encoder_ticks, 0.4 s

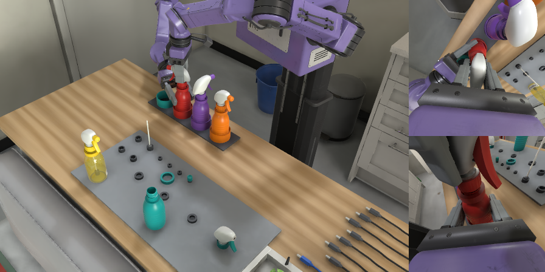R joints 56 71 89 117 142 32 -106, 408 -99 76, 14 92 -37, 99 -15 0, 55. L joints 122 -5 63 90 -34 -76 51, 407 -105 167, 1 1 -100, 76 65 1, 34. Torso joints 809. Base. Camera 1028 889 945, -44 -60 -67, -81 58 0
2689,2859,3065,3385,3669,2410,841,55,3434,1987,2762,3069,1664,1180,2628,34,809,0,0,2048

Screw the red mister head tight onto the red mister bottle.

2689,2858,3065,3384,3669,2410,840,52,3431,1987,2759,3068,1660,1184,2625,0,809,0,0,2048
